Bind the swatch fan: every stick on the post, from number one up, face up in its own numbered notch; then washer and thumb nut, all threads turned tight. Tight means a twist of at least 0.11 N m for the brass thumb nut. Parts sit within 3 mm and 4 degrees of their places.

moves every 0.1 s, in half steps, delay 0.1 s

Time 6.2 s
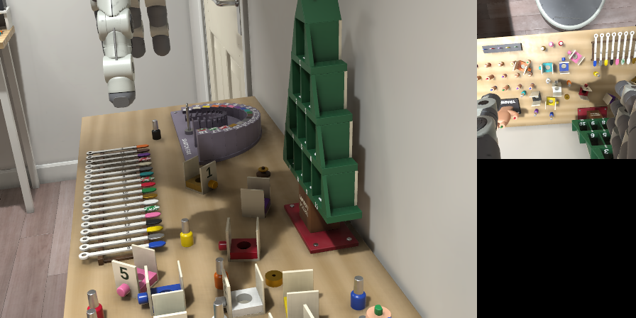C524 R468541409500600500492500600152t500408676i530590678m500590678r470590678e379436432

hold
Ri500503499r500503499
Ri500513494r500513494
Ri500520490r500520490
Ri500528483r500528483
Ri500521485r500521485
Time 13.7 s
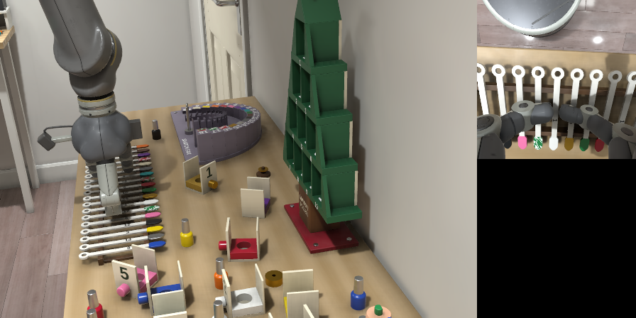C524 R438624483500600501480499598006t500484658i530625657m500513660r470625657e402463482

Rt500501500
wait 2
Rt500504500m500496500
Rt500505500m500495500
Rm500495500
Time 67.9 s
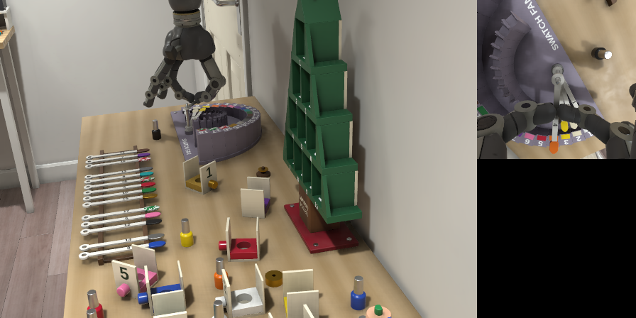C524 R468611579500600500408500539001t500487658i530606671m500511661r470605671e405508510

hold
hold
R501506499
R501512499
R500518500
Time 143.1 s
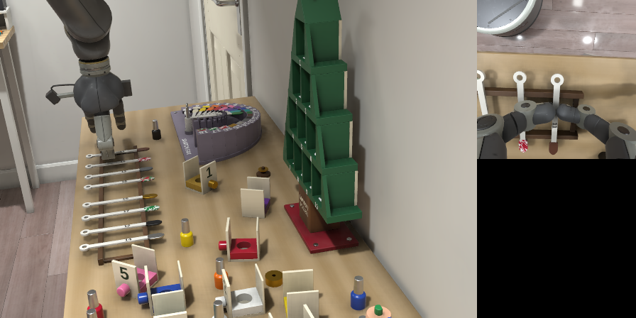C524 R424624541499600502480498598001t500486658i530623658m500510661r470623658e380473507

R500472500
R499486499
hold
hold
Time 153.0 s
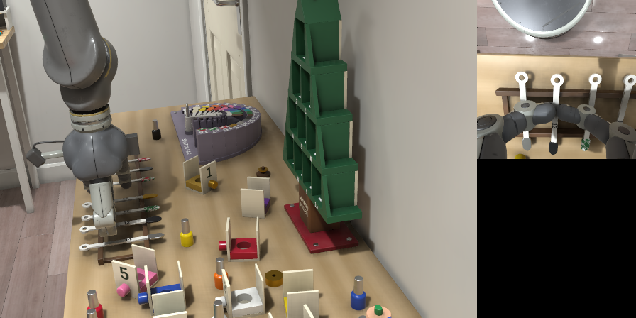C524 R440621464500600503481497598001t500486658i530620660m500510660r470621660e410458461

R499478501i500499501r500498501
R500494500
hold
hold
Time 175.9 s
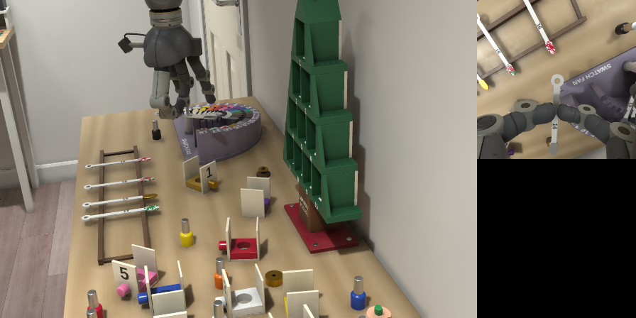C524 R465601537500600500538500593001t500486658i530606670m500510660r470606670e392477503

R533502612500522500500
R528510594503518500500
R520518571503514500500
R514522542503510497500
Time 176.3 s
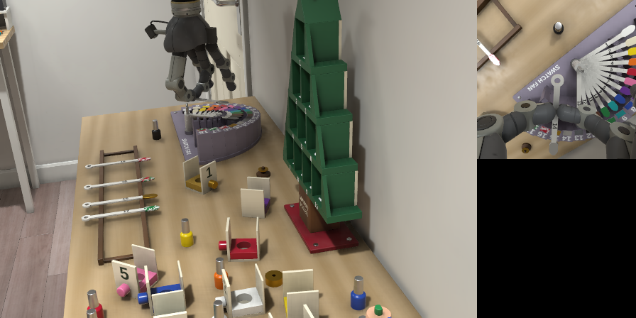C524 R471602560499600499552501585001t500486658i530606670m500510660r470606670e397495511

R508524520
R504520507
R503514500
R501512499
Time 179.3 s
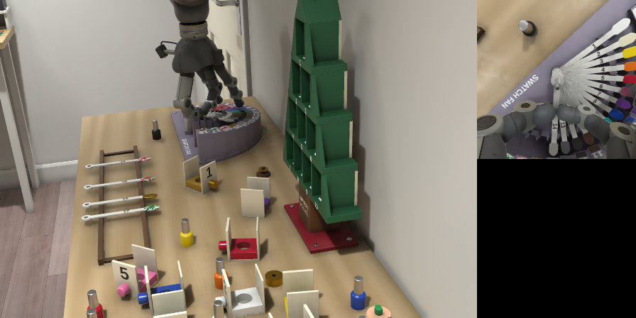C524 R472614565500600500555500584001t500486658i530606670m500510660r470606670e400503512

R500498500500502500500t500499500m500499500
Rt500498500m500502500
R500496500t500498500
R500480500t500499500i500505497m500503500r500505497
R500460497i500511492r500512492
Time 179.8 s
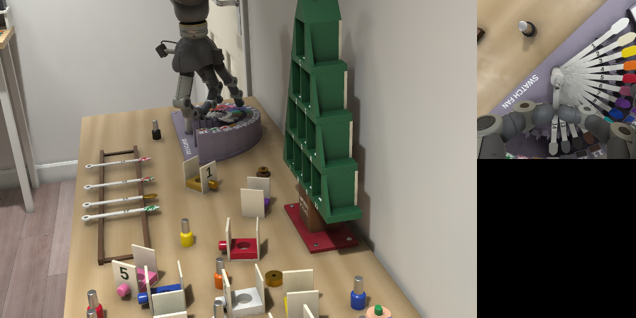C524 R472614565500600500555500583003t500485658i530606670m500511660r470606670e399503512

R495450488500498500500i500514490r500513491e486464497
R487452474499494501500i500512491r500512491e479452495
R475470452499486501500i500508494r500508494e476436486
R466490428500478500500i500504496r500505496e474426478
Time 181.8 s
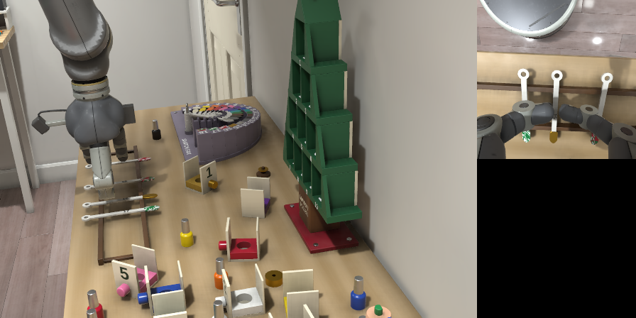C524 R434621488500600500480500598005t500485658i530624657m500513660r470623659e401460479

R501500501
R500500500
hold
R500506500503500500500
R501514499504500502500
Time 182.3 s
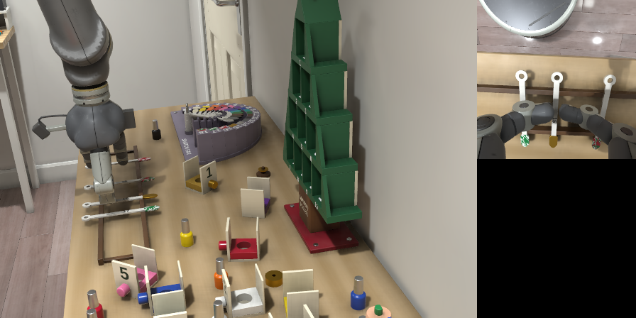C524 R434622488500600501480499598005t500485658i530624657m500513660r470623659e402460478

R501514499
R500510500
R497506500
hold
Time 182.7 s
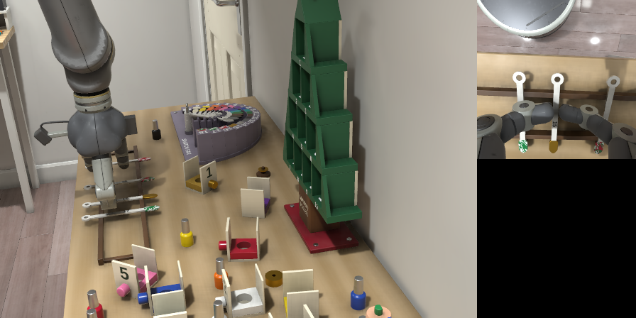C524 R434624488499600502480498598005t500485658i530624657m500513660r470623659e405462477

hold
hold
Rt500504500m500496500r500502498
Rt500505500m500495500
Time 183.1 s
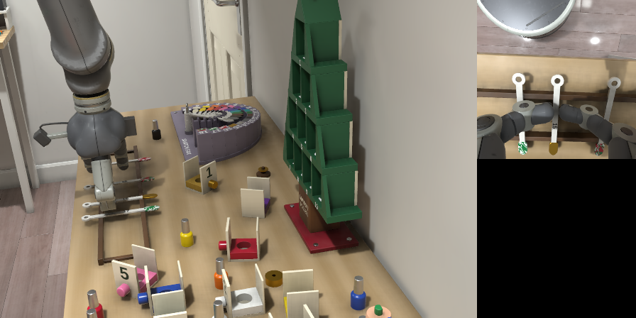C524 R434625488499600502480498598004t500485658i530624657m500513660r470622659e405462477

Rm500495500
Rt500500499m500499499
R500498500i500498502m500498498r500502498
R500494500i500497503r500501499
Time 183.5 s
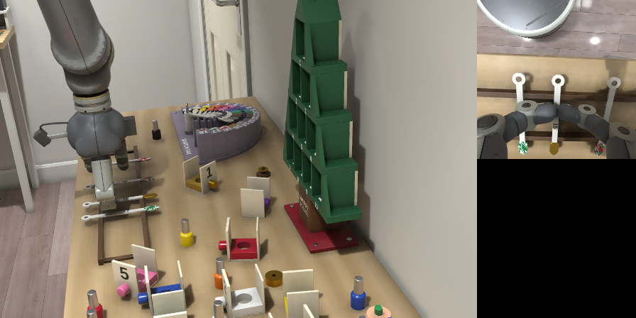C524 R434624488499600502480498598001t500487658i530624657m500511661r470621660e405462477

R500486500i500496503
R500474500i500497503r500501499
R500468500
R500478500
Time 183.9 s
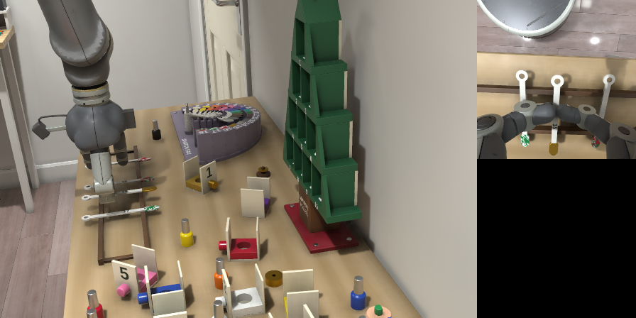C524 R435619488500600502480498598001t500486658i530621660m500511660r470619662e401458476

Rt500501500i500501499
hold
hold
R503478506500504500500i500501499m500498499
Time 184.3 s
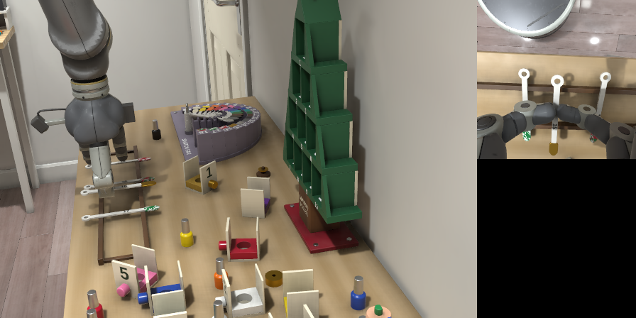C524 R434619488499600502480498598001t500486658i530620662m500511660r470619662e401457476

R508454517500506500500t500502499i500499500m500496498r500500499
R517432539500514500500i500498502r500499501
R529422560500522500500i500498502r500498501
R541442582500530500500i500499500r500499500e453500541
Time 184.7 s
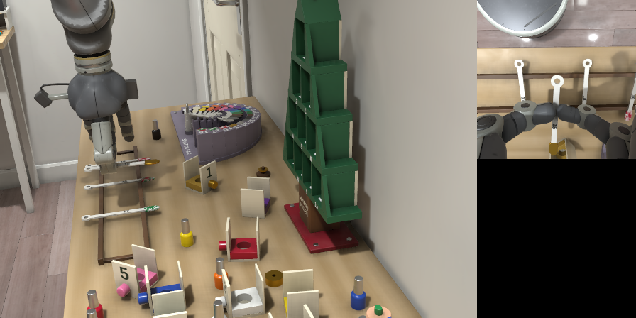C524 R438605496500600503490497600001t500486658i530616664m500510660r470616665e390451477

R549470597497536500500i500498501r500499501
R553492607497538500500r500494504
R553500607500538500500
R552500605500538500500t500503498r500499501
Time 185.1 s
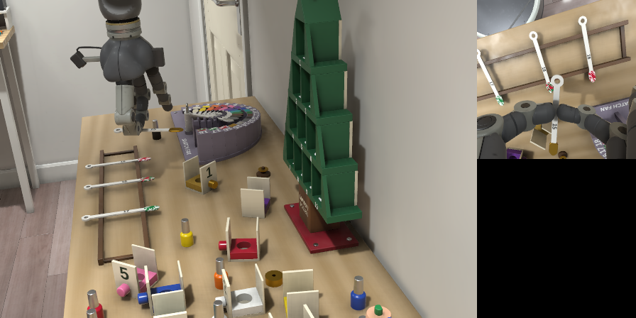C524 R449601519500600501519499598001t500486658i530609670m500510660r470608670e387460491

R552500605500538500500
R551502608500538500500
R553502604501538499500e509576557
R552500602501536499500
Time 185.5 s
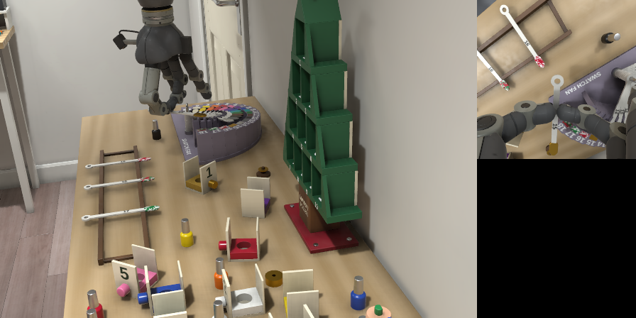C524 R460601540499600500544500590001t500486658i530608670m500511660r470612667e389471501

R549502599501534499500
R541510582501530499500
R532520561501522499500
R520522536501514499500
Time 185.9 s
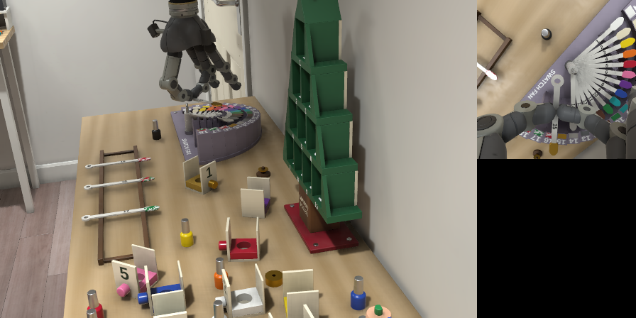C524 R470603561500600499566501575001t500486658i530608670m500511660r470613667e395494512

R511522515
R506520503
R501516501
R500514500
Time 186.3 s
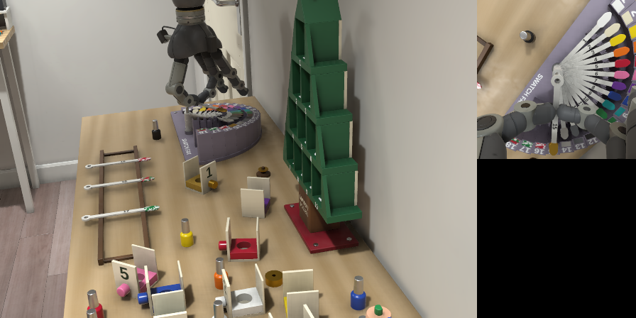C524 R471607563500600500568500573001t500486658i530608670m500511660r470613667e396499513

R499512499
R500508497
R501504499
R500502500
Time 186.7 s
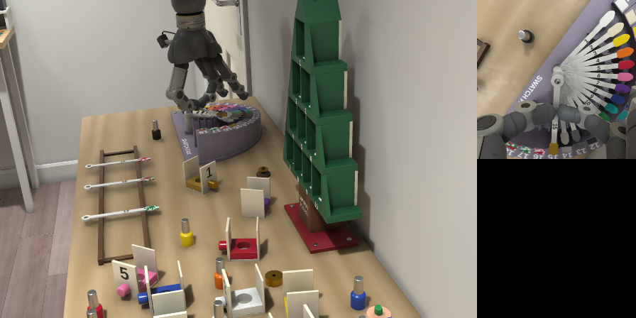C524 R471609563500600500568500573001t500486658i530608670m500511660r470613667e397499513

hold
R500500500
hold
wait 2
R500500500
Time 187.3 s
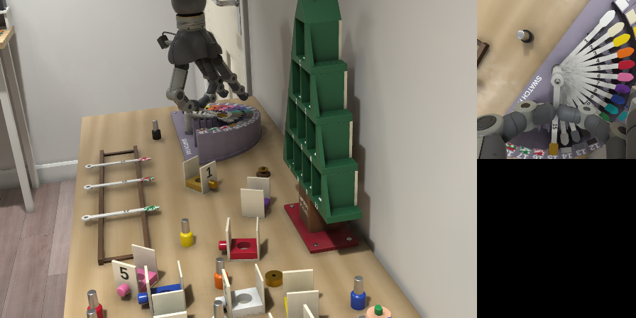C524 R471610563500600500568500573001t500486658i530608670m500511660r470613667e397500513

R500502500
R500504500
R500504500
R500504500
R500504500
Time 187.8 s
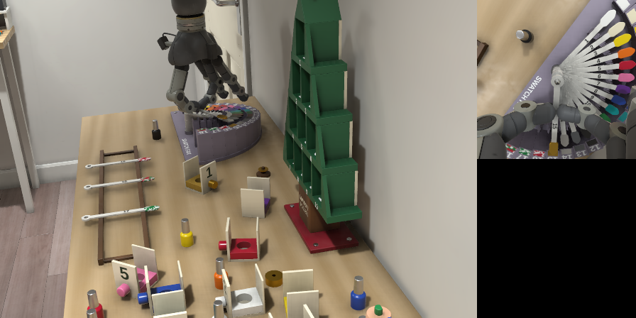C524 R471610563500600500568500573001t500486658i530608670m500511660r470613667e397500513

R500504500
hold
hold
hold
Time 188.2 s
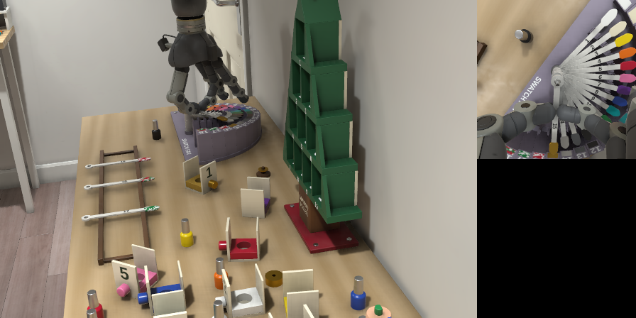C524 R471611563500600500568500573001t500486658i530608670m500511660r470613667e397500513

R500504500
R500508500
R500510500
R500508500
hold
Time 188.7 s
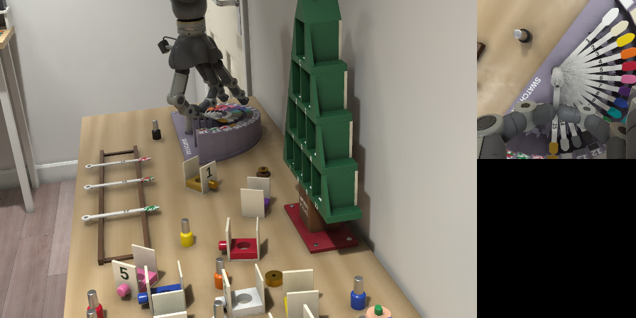C524 R471612563500600500568500573001t500486658i530608670m500511660r470613667e397501513

R500502500
hold
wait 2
R500500500500502500500t500501499i500503498m500498499r500501500
Rt500499500i500501500m500499500
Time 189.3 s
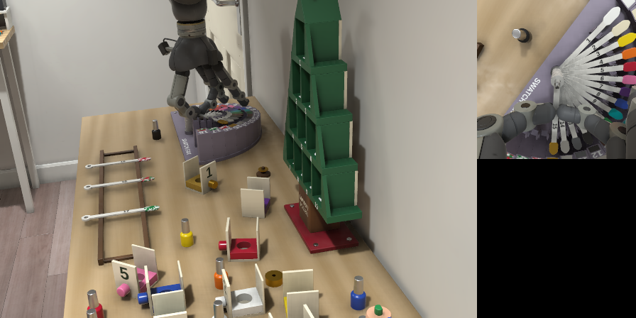C524 R471613563500600500568500573001t500486658i530608670m500511660r470613667e397502513

Rt500498500m500502500
R499498499t500498500
R500480497500502500500t500499500i500505497m500503500r500503498
R499460499500500500500i500510493r500507494
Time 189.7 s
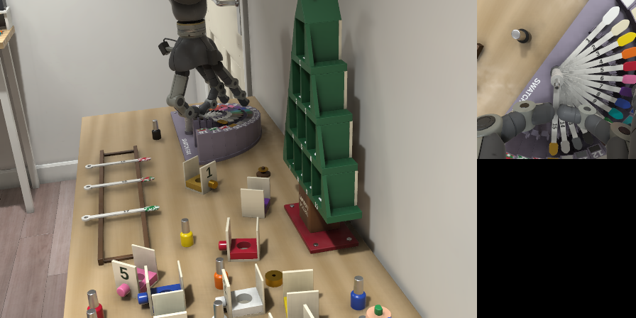C524 R471613563500600500569500573003t500485658i530609670m500512660r470613667e397502513

R492452494500494500500i500512491r500508493
R479456484500488500500i500510492r500508494
R457474469500476500500i500507494r500506495
R438490454499462501500e458430487
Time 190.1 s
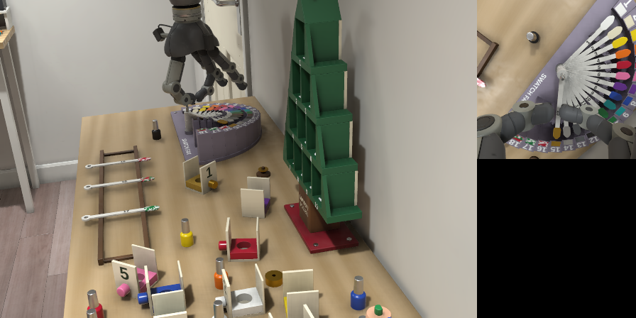C524 R469604561500600500566500575005t500485658i530620661m500513660r470621660e394493512

R419498442499452501500i500502498e454424480
R409500435500444500500e456416467
R403500429499442501500i500501499
R406500429497444500500i500503497
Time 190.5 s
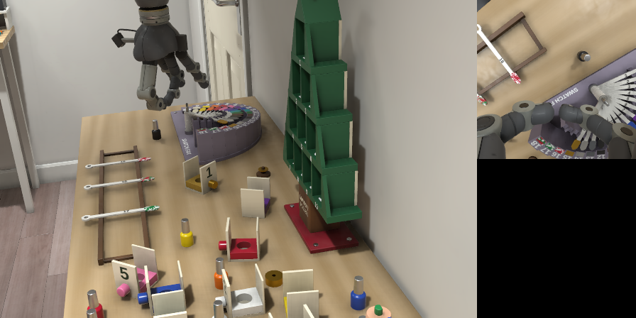C524 R452603549500600501535499594005t500485658i530622659m500513660r470624657e385475506

R410510433497446500500
R417524441499450501500
R437554453499462501500
R459578467499474501500
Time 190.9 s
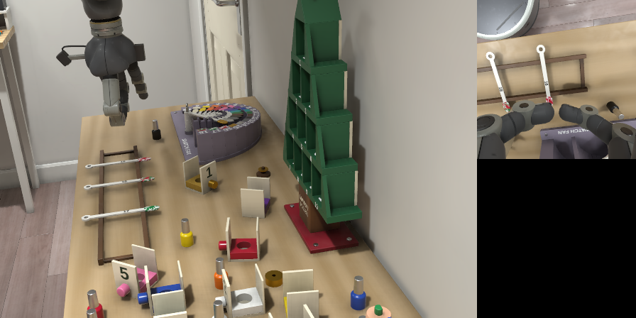C524 R430607533501600501490499599005t500485658i530622659m500513660r470624657e380461496

R478576482497486503500
R492554494499496501500
R499526499
hold
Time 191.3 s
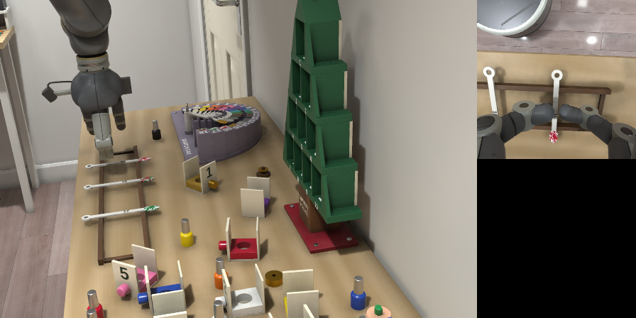C524 R426620530500600500480500598005t500485658i530622659m500513660r470624657e384467500

hold
hold
hold
R500508500503500500500
R500514497506500500500e514506498
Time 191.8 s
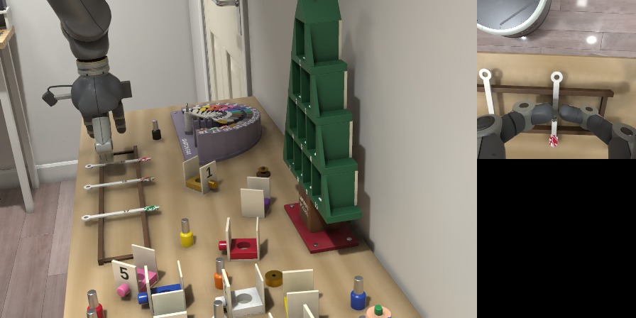C524 R426621530500600500481500598005t500485658i530622659m500513660r470624657e385468500

R500516497
R500512500
hold
hold
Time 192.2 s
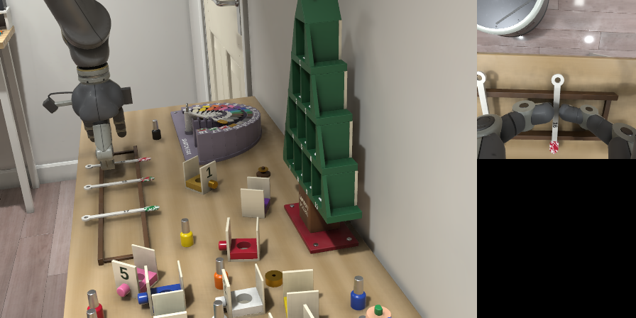C524 R426625530500600502481498598005t500485658i530622659m500513660r470624657e387469500

hold
Rt500505500i500503497m500495500
hold
Rm500495500
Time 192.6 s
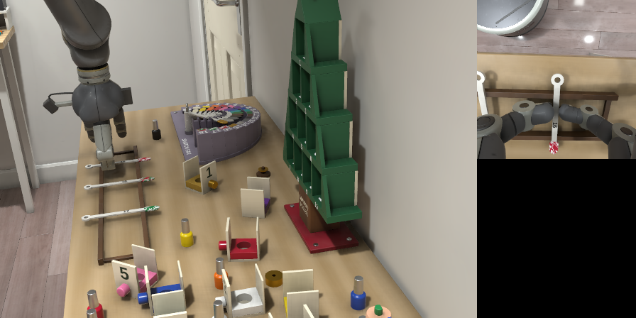C524 R426625530500600502481498598001t500487658i530622660m500511660r470624657e387469500

Rt500500499i500503497m500498498
R500496500i500502498r500498502
R500490500i500501499r500497503
R500480500r500496503
